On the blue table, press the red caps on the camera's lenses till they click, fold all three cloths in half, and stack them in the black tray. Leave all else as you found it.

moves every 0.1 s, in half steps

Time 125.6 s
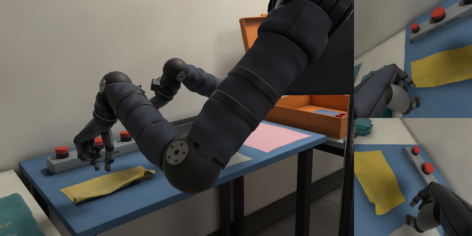C516 R480589507508599492407511535009t515529624i515564626m506543574r490540566l479539560e554569551 L453589456508599492588489454010t515471624i515435625m507457574r490460566l479461560e507560382

R542472524506464511500 L584474445506464509500
R541472522506466511500 L585474447506464507500
R539474520506468509500 L579476450506468507500
R535478519506472507500 L569480457506472507500
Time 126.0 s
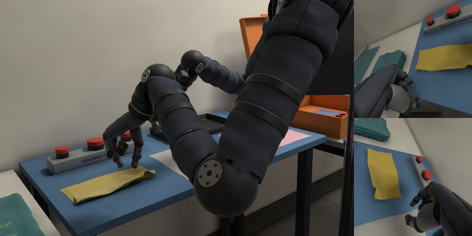C516 R489583512502600498401502510009t515529624i515564626m506543574r490540566l479539560e564564564 L471583445502600499597498477010t515471624i515435625m507457574r490460566l479461560e519563370

R526484515503478505500 L552486466503478505500
R519490510503486503500 L534490476500486502500
L516496488500492500500
R500500502500498500500
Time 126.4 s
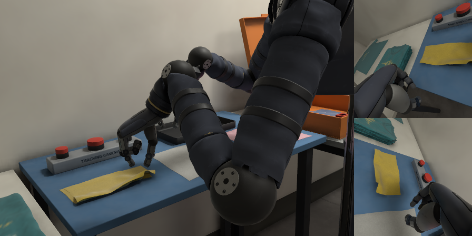C516 R492581514499600500400499501009t515529624i515564626m506543574r490540566l479539560e568560570 L477581441499600500599501487010t515471624i515435625m507457574r490460566l479461560e525565366

R500500500 L500502500
hold
hold
B500500495
B500500485
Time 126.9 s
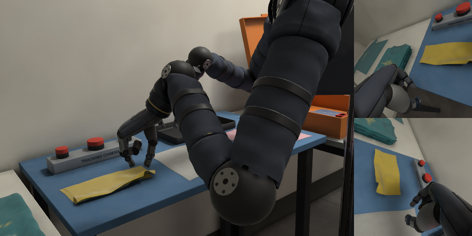C516 R492581514500600500400500502009t515529624i515564626m506543574r490540566l479539560e569560570 L477581441500600500599500486010t515471624i515435625m507457574r490460566l479461560e525565367

B500500473
B500500462
R501500504 B500500453
L501498502 B500500444
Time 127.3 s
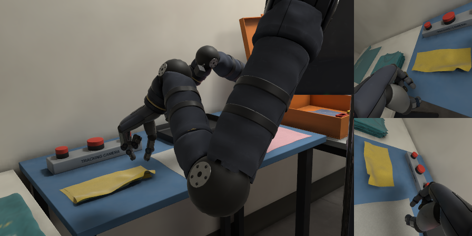C516 R499581525500600500401500513009t515529624i515564626m506543574r490540566l479539560e582560571 L476581454500600500597500476010t515471624i515435625m507457574r490460566l479461560e515565374

L501500502 B500500437
L501500502 B500500431
B500500427
R503500501 B500500424
